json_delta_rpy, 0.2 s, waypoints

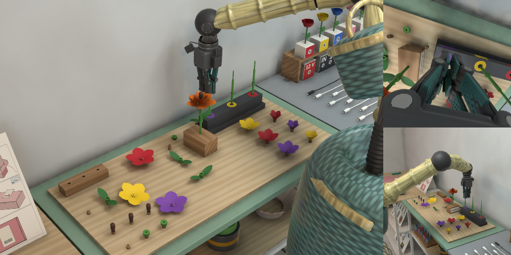R 784 -264 171, 0 0 -100, -6 -100 0, 6. Base. Camera -335 905 1126, 59 -58 -57, -70 -72 0

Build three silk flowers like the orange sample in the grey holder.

{"arm": {"position": {"x": 0.1, "y": 0.2, "z": 0.0}, "rotation": {"roll": 0.1, "pitch": 0.3, "yaw": 0.0}, "grip": 0.23}, "base": {"forward": -0.9, "left": 0.0, "turn_left": 0.0}}
